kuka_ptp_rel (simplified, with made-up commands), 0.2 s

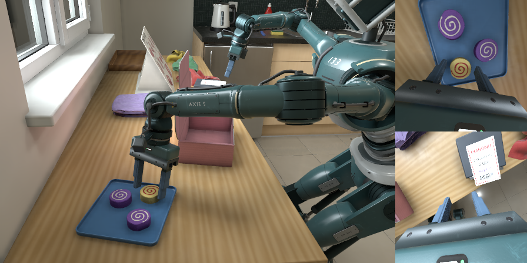R joints 130 59 -119 112 -81 79 -130, 458 -277 152, 24 0 -97, -1 -100 0, 50. L joints 107 51 -122 73 92 -75 91, 557 434 35, 9 21 -97, 94 -34 1, 66. Torso joints 258. Base. Camera 332 1013 488, 17 -88 -43, -98 -21 4

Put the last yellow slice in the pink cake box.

L: PTP_REL {A1 -1.39, A2 0.05, A3 -0.14, A4 0.04, A5 -0.51, A6 1.40, A7 0.43}
